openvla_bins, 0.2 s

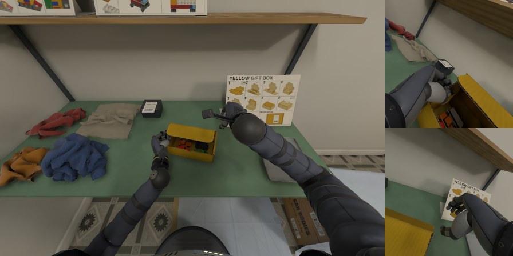R 124 -35 524, -13 31 94, 29 -90 34, 45, tips 15 17 124, 21 76 125, 4 77 125, -13 77 121, -27 79 109. L -109 28 615, 46 -47 75, 85 46 -24, 0, tips 18 -41 123, 20 -54 126, 4 -52 125, -11 -44 119, -28 -49 109. Base. Head 0 46. Camera 576, 0 -70 -72

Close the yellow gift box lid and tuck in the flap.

90 128 129 112 138 98 121 128 128 128 128 128 128 128 128 128 128 128 128 128 128 128 128 128 128 128 128 128 0 128 128 128 128 127 128 128 128 128 128 128 128 128 128 128 128 128 128 128 128
